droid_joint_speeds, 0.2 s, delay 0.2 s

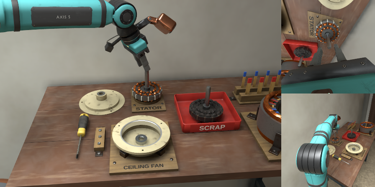R joints -47 4 95 0 60 0, 555 521 156, 24 26 -93, -73 69 0, 40. Camera 841 -394 639, -26 80 -53, 95 30 -3

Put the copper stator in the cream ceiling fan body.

[-0.01, 0.04, 0.06, 0.00, -0.09, 0.01, 0.64]
